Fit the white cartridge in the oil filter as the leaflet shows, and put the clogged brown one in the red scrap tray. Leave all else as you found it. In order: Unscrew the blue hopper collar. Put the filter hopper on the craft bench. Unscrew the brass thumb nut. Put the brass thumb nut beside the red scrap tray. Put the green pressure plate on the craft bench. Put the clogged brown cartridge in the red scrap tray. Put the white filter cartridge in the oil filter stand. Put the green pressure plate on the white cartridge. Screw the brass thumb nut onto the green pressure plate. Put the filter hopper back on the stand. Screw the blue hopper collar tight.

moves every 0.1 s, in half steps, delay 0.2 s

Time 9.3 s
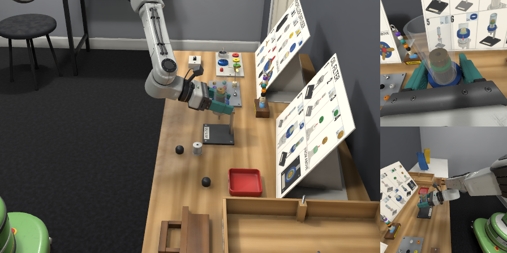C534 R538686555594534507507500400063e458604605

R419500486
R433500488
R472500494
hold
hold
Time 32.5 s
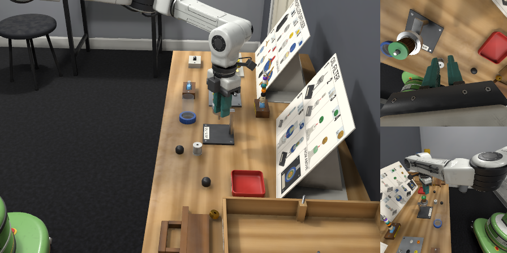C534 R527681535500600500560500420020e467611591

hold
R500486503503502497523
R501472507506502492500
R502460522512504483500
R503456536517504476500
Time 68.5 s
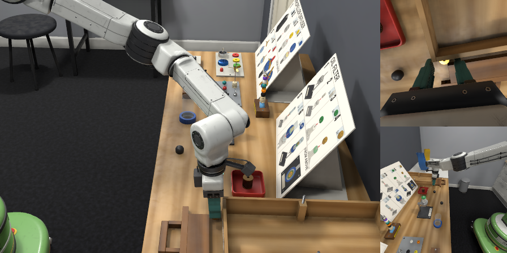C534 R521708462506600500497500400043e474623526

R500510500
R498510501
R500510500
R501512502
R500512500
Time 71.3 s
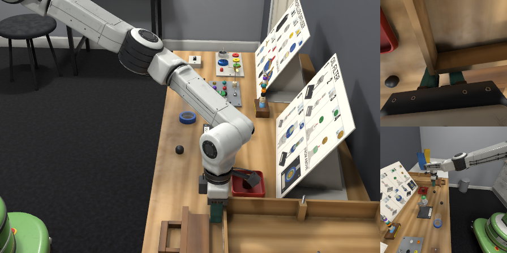C534 R521714461500600500498500400024e471625520

R500466500
R498448501
R492424512500494500500e527464553
R486406527500488500500
R486404550500484503500
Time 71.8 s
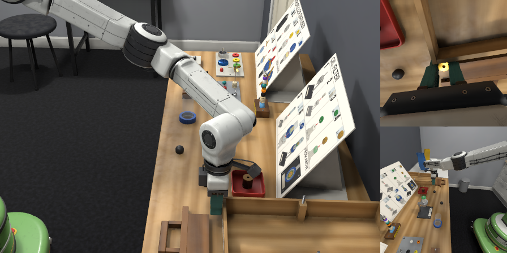C534 R520703462501600500500500400024e475621528

R490410567500480503500
R494422585501476502500
R500432595501474502500e504470600
R504444603500472503500e498472599
R506452606501472502500
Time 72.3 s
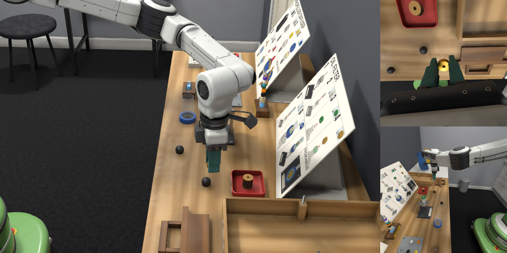C534 R518681480501600500518500402024e479612553

R508460607501472502500
R510462610500470500500
R511468612500470500500
R513474614500472500500e472482582
R514478612501472502500
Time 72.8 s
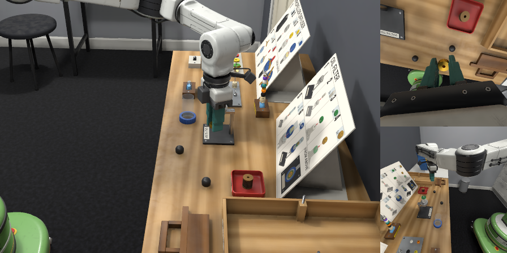C534 R520671509501600500543500410024e474608578

R515482614501472502500
R514488612500474500500
R515492614500478500500
R514502610500482500500e463498553
R514510602500484500500e467498545
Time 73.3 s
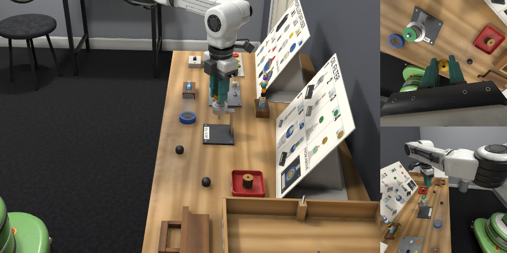C534 R524667539500600500563500423024e465606596

R510518572500488500500e477502529
R504522540
R501516514
R501504504502498499500
hold
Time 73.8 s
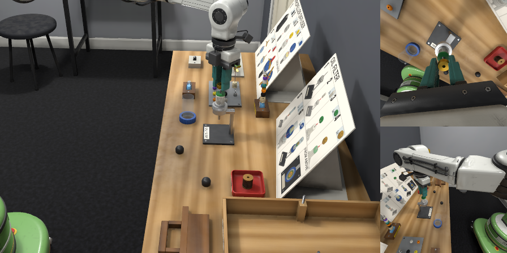C534 R527671555500600500570500428024e459607603

R499498498500500500500
R500500500
R500502500
hold
R499506498
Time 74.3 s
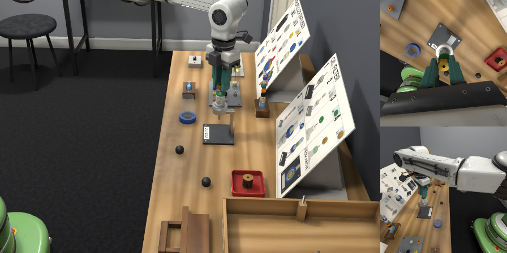C534 R527671555500600500570500429024e459607603

R500510500
R500512500
R500510500
hold
hold
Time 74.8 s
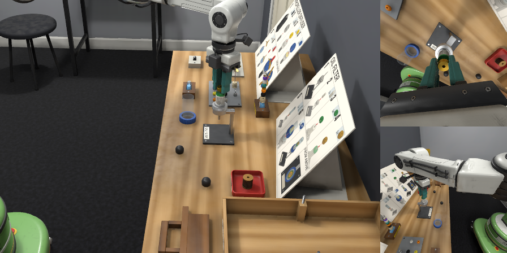C534 R527673555500600500570500429024e459609603

hold
R498500501500516500500
R500500500500532500500
R500500500501538502500
R500500500501538502500
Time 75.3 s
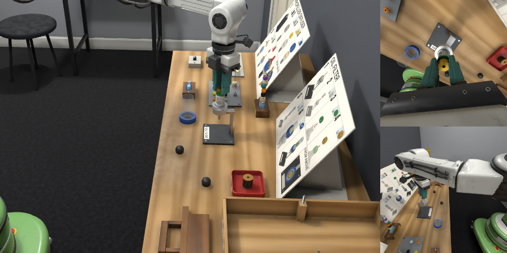C534 R527674555500600500562500421024e459609603

R500500500500538500500
R500500500500534500510
R498500501500522500504
R500500500
R499500496
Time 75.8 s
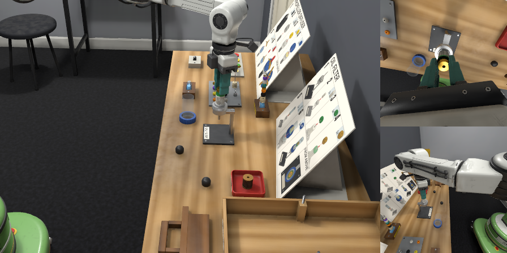C534 R527674555500600500536500407024e460608602

R501496489
R517496496
R535498508e517486483
R527498517e509488492
R501498517
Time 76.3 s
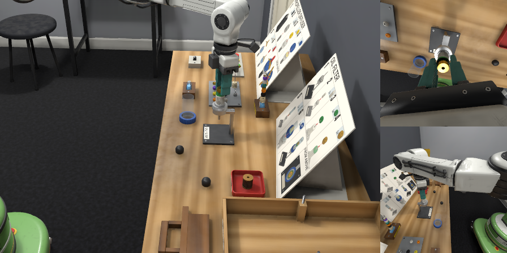C534 R530674555499600500536500407029e462607600

R454500501
R427500477
R443500474
R488500479
R541500500
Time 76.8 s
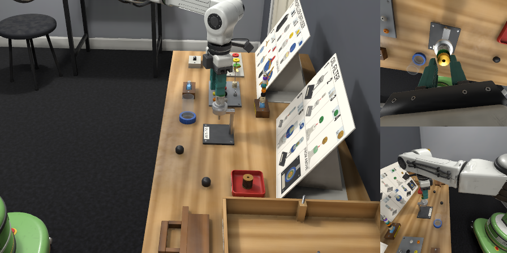C534 R521673553500600500536500407028e457608605

R572500521
R556500527
R512498521
R457498501e476500530
R427500480e468500539
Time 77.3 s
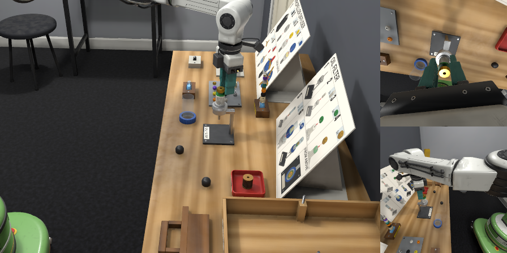C534 R531674557499600500536500407028e461608600

R443500474e481504521
R486500480e503504495
R542500497e524496473
R572500521e533488465
R556500527e519492479
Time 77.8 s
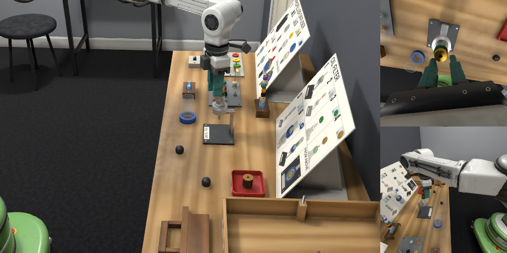C534 R524674553499600500536500407029e459608603

R512498521
R457498501
R427500480
R443500474
R486500480
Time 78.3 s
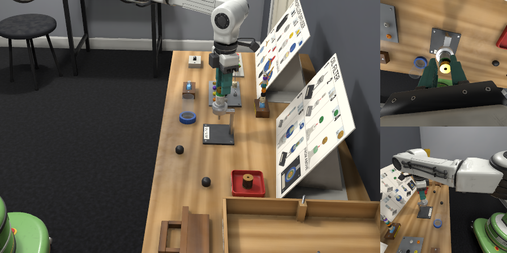C534 R524674554500600499535499406029e458608604

R540500498
R570500520
R556500527
R512500521
R457498501e476500530
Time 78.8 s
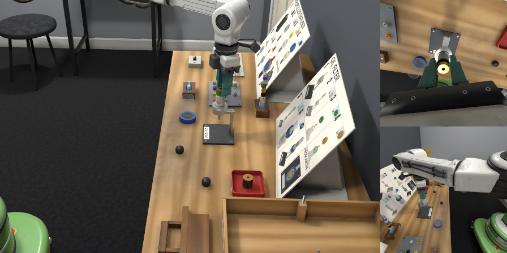C534 R531674556499600500536500407028e462608600

R428500479e469498538
R443500474e481504521
R486500480e502504496
R540498498e524498473
R572500519e534492462
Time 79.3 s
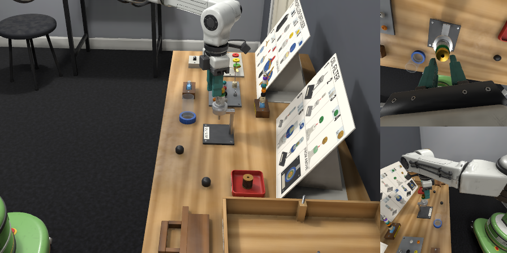C534 R522674552500600500536500407028e458609604

R561500518e526490471
Re511494488
hold
R500498500
hold
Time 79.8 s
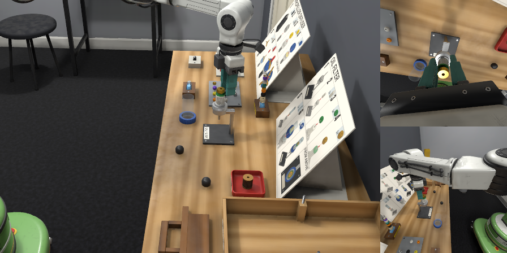C534 R532674555499600500535500406029e463607599

R496498511
R487498516
R458498503
R435498481
R450500476
R489500480
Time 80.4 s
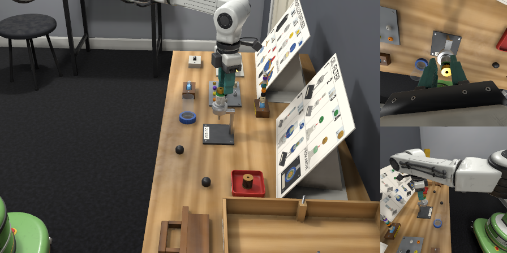C534 R527674555500600499535499406029e458608604

R532500495
R553500514
R539500522
R506498521
R467498504e481498524
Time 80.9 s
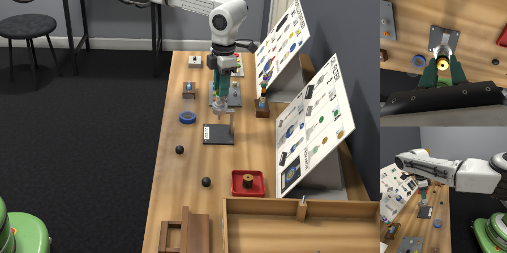C534 R529674555499600500536500407028e461608601

R445500486e476500527
R458500480
R492500481
R530500496
R553500514
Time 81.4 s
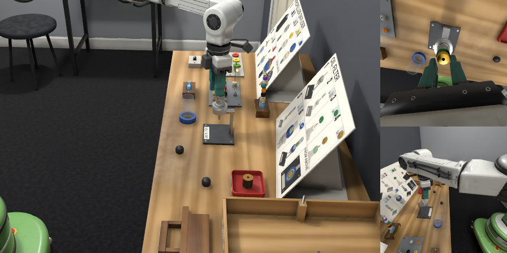C534 R523674553500600500536500407028e458608604

R540498521
R508498519
R468498505
R445500486
R458500480e489500514
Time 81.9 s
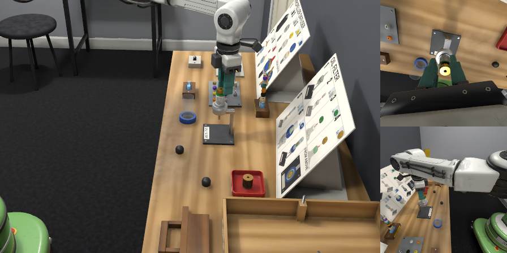C534 R529674556500600499536500407029e460608602

R490500482
R530500496
R553500514
R540500521
R508498519
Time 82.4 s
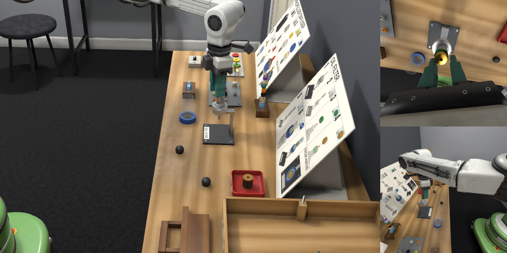C534 R526674554499600500536500407029e461608601

R468498505
R445498486
R457500479
R489500480
R530500496e520488481
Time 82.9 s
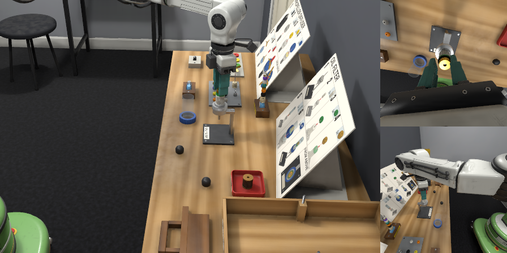C534 R523674554500600500535500406029e458609604

R553500514
R542500523
R512498521
R485498510
R472498497
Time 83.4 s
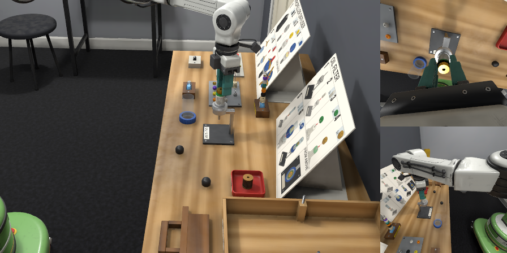C534 R530674556499600500536500407028e461607601

R477500493
R489500493
R498500494
hold
hold
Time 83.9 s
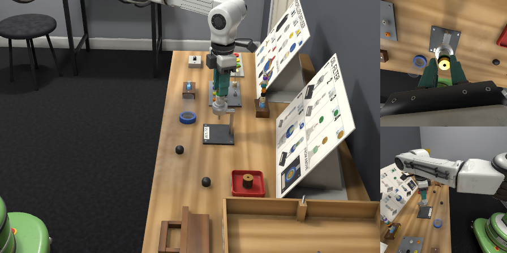C534 R526674555500600500536500407028e459608603

hold
R500500500500500500487
hold
hold
hold
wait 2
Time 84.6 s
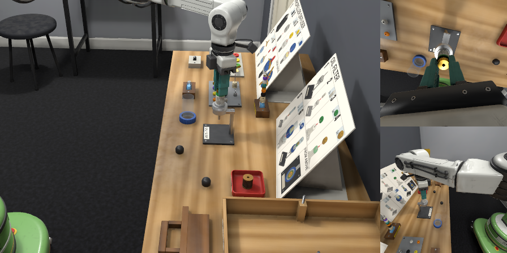C534 R526674554500600500535500407024e460608603

R498498501500506500500
R498498501500514500500
R498498501500522500500
R500498500500524500500
R500498500500522500500
R500500500500496500500
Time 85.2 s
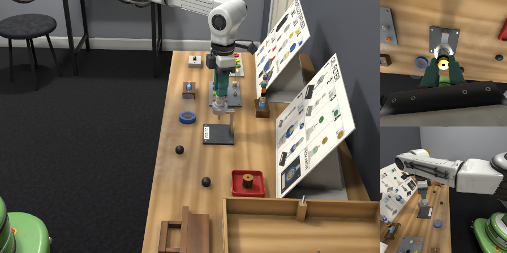C534 R526674554500600499523500403024e460608603

hold
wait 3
R500500500500498500511
hold
hold
hold
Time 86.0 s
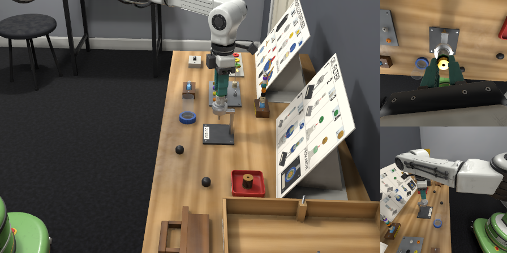C534 R526674554500600499525500403024e460608603

hold
R499498498
R499496498500500500528
R498484501
R497470505502496496500
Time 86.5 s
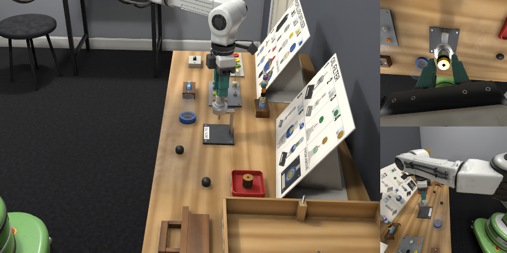C534 R526674554500600499525500403043e460608603

R482460520502488490500
R465460533506482485500
R454480545508476481500
R451504550509472480500e436498557
R452522552509472480500e438508548
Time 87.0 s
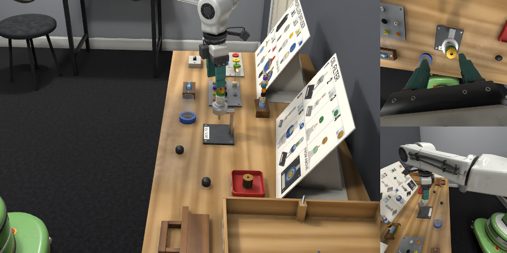C534 R520666561510599504537500407063e452605612

R455530549511472478500e444512538
R457538545512472480500
R459544544513472481500
R460556540515472483500
R465562536515474483500
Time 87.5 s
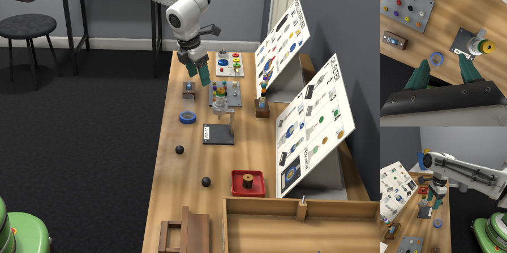C534 R508675573526595518559500419063e437609622

R476554525511482488500
R489538514506490495500
R495520504
hold
hold
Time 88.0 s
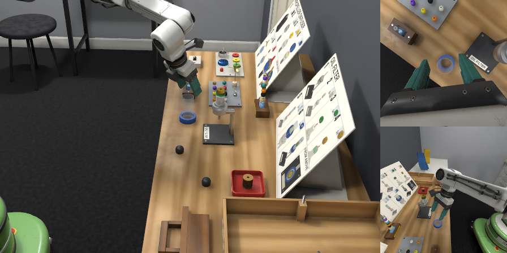C534 R503687579530591530570500429063e432616622

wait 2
R502510499
R502526499
R500548500502500499500
R500562500
R500560500
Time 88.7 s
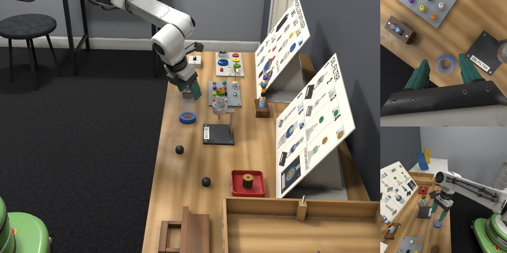C534 R503692579530590530570500429063e432619621

R500546500
R500528500
R499518498
hold
R500502500
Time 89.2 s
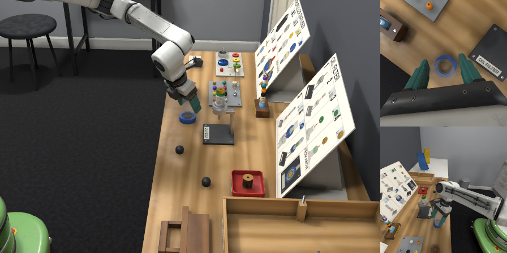C534 R503703579531590530570500429063e431624619

hold
R500500500500500500477
hold
hold
hold
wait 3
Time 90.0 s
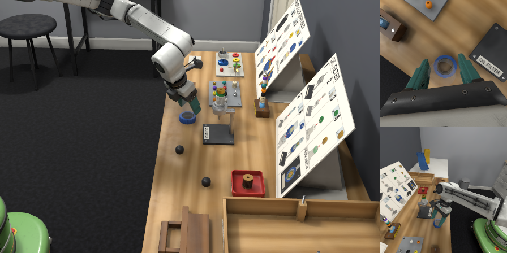C534 R503704579531590530570500429051e431624619

hold
hold
R500498500500500500495
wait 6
R498494501
R498484501
R500470500
R500456497
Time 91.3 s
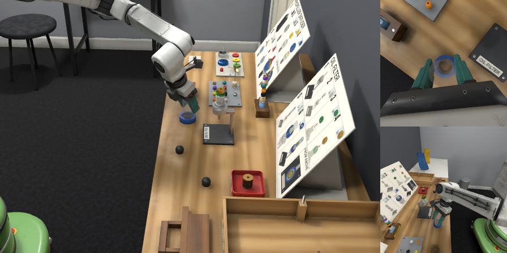C534 R503703579531590530570500429044e431624619

R503434495500502500500
R509414492500506500500
R517404483500508500500
R527402473500510500500
R536404468500510500500
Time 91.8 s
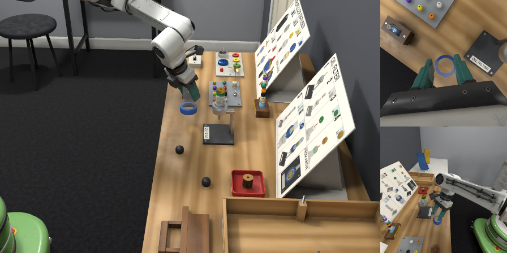C534 R505686578532590529568500427044e434614622

R541408464500512500500
R546414458500512500500
R550418454500512500500
R556424449500512500500
R558436448500510500500
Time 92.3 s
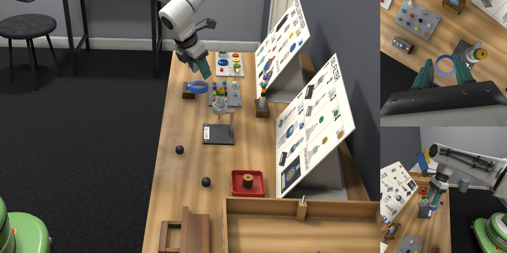C534 R515662568534590526560500420044e446602618

R553466451500508500500
R545500461500506500500
R528542477
R511568491e504534489
R502568499500502497500e498532494
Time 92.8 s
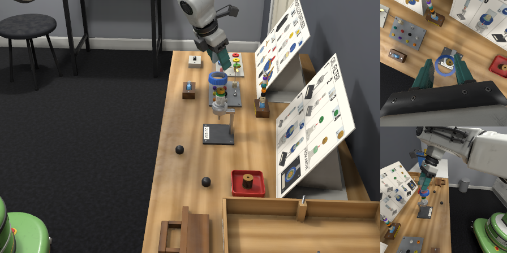C534 R528654557536590523554500416044e457599608

R499552498
R497534500
R498520501
hold
hold
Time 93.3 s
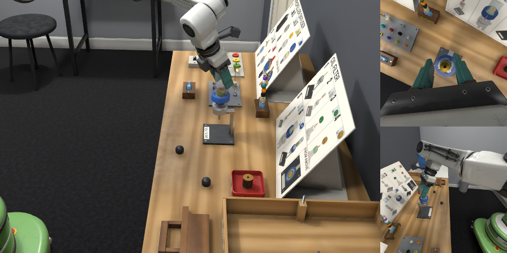C534 R529668556537590523553500415044e456605607

R500500500
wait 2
R500500500
R500502500
R500506500
R499508498
R499510498
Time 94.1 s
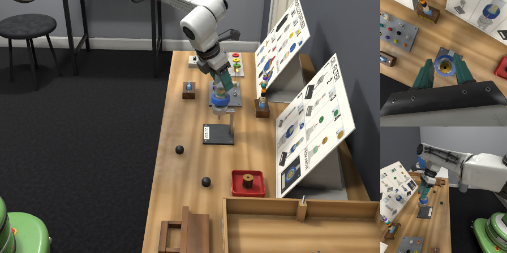C534 R529669556537590523553500415044e456606607

R500510500
R500510500
R500508500
R500508500
R500508500498500501500
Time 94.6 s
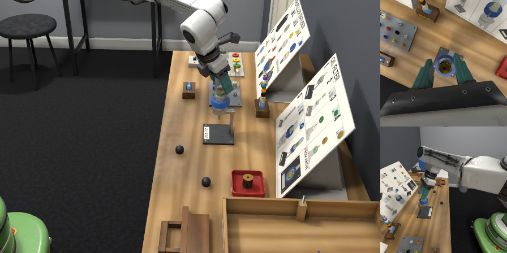C534 R529672556537590523553500415044e456608607

R500510500
R500508500
hold
hold
R499500498500500500512
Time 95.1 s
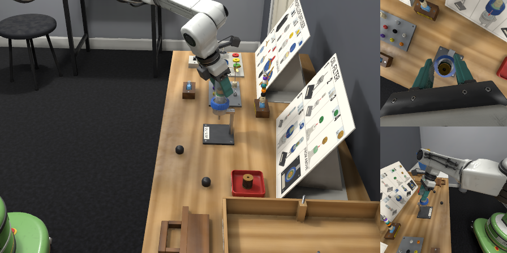C534 R529674556536590523553500415044e456609606

hold
hold
R500500500
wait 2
R498500501502500499516
R493504498505500493500
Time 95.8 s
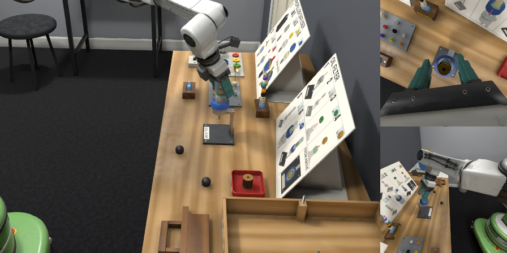C534 R529674556536590523553500415056e456609606

R491508495510502484500
R488516494518504472500
R492522496526506459500
R493524495529508450500
R495522497529508448500
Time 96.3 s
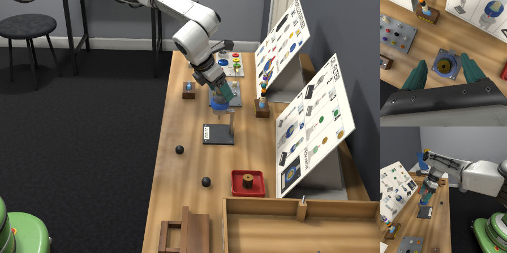C534 R527677556550581530552500414072e455611606

R497522497528506449500
R497524497526506453491
R499522496521506462500
R499516498513504474500
R500510500507502487500
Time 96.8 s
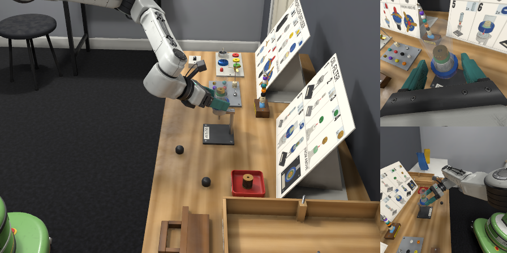C534 R527683555580543542546500411072e457620601

hold
hold
hold
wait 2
R502498496
R509498495
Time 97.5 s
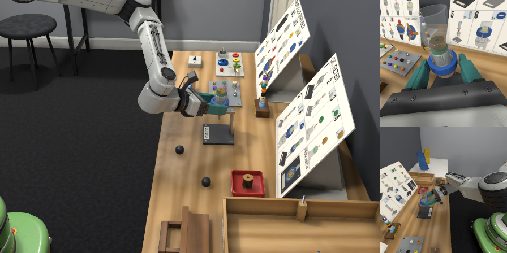C534 R527685555584534542545500411063e457621599

R543500514
R573500533
R556498537500500500500
R511498520
R457498491
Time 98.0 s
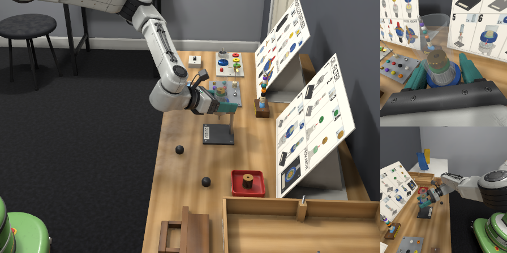C534 R537685560584534543545500411063e458620599

R423498469
R442500467
R489500478
R545500507
R573500533
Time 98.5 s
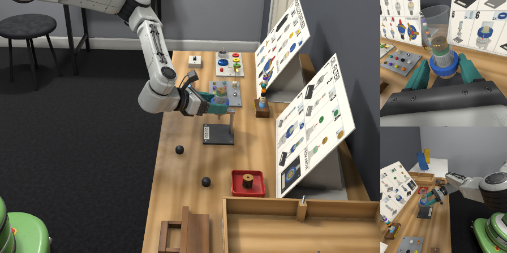C534 R527685554584534543545500411063e457622599

R555500535
R511498520
R455498493
R423498469
R441500466
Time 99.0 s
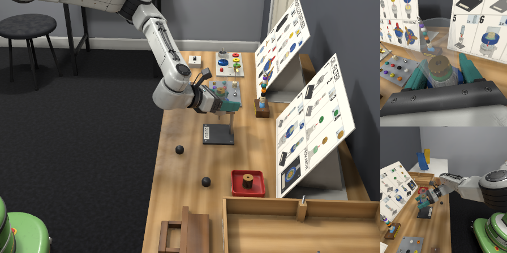C534 R534685559584534542545500411064e457620600

R489500478
R543500506
R573500533
R556498537
R511498520
